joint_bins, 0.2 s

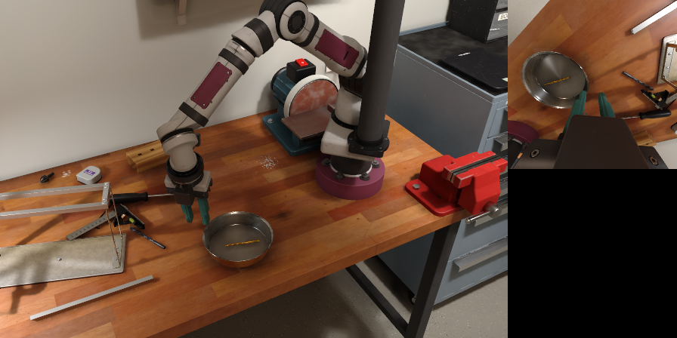R joints -56 46 84 -29 71 -55, 266 336 84, 2 -23 -97, 99 11 0, 24. Camera -95 1032 791, 26 -76 -60, -95 -32 -1

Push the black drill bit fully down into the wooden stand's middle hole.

133 124 135 135 108 92 76
